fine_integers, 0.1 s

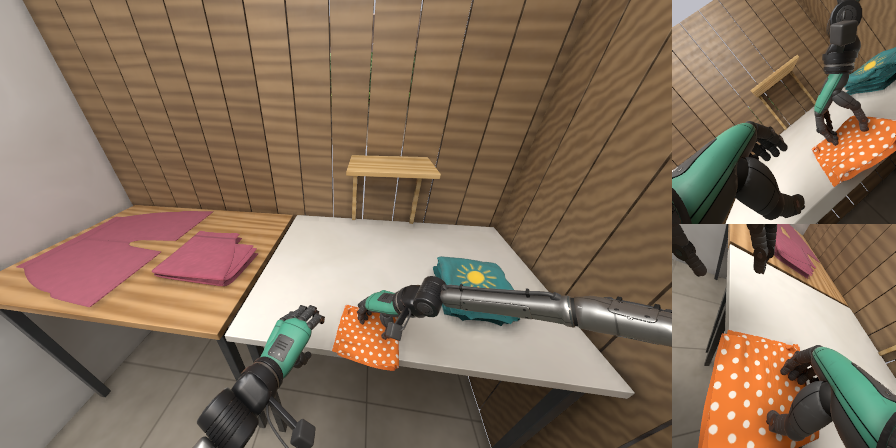R 507 -28 816, 0 1 -100, 57 82 0, 53, tips 15 18 124, 21 86 126, 4 86 125, -13 86 121, -28 90 109. L 415 116 886, 59 -16 -79, -76 21 -61, 62, tips 15 -8 125, 21 -85 125, 4 -85 125, -13 -86 122, -28 -88 109. Base. Camera 125 14 1369, 84 13 -52, 15 -99 -1
50694,-2846,81599,-9435,-29938,-73,5321,1510,1760,12407,2082,8587,12570,392,8576,12528,-1279,8635,12135,-2803,9019,10893,41471,11625,88586,-16101,21051,-7190,6180,1497,-837,12475,2089,-8535,12535,393,-8500,12511,-1280,-8573,12155,-2784,-8799,10919,0,0,0

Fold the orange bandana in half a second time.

50167,-2725,81367,-8758,-30060,-11,5366,1550,1734,12415,2091,8605,12577,421,8589,12562,-1282,8619,12134,-2795,9012,10922,41507,11632,88586,-16103,21053,-7188,6169,1503,-847,12477,2086,-8553,12534,396,-8518,12514,-1277,-8591,12156,-2773,-8798,10920,-9,-19,3
